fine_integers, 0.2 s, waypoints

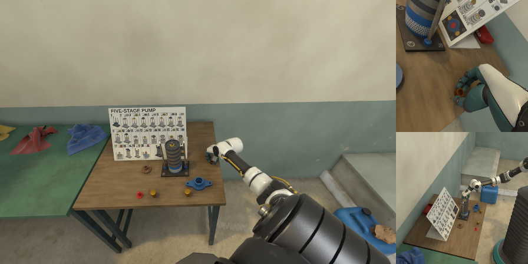R 451 -521 16, 1 0 -100, 100 0 1, 15, tips 15 32 124, 24 62 125, 6 61 125, -10 40 66, -21 39 59. Base. Head -42 41. Camera 54 -62 756, 57 -50 -65, -67 -75 0
45101,-52059,1598,22186,22171,41,1509,1526,3161,12440,2375,6199,12542,644,6140,12501,-984,4035,6559,-2133,3913,5919,0,0,0,-7276,7088

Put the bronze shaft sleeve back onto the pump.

45148,-52035,2357,22188,22171,47,9,1626,3941,12174,2324,5716,12391,645,5746,12362,-984,4033,6275,-2072,3912,5668,-2,-18,1,-7268,7089
